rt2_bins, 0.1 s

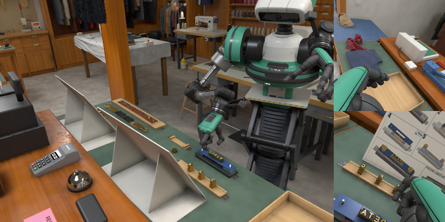R 495 -130 915, 8 15 -98, 93 -35 2, 31, tips 16 16 107, 16 78 108, 6 44 74, -10 40 66, -22 40 59. L 528 149 1226, 62 -47 -63, -58 -81 4, 96, tips 15 12 123, 21 -106 124, 4 -106 125, -13 -107 122, -28 -104 102. Camera 1339 214 1499, -76 -50 -42, -53 85 -5

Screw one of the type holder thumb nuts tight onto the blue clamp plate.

0 128 124 130 128 128 128 174 128 128 128 128 128 128 128 128 128 128 128 128 128 128 128 128 128 128 128 128 128 0 128 128 128 128 128 128 128 128 128 128 128 128 128 128 128
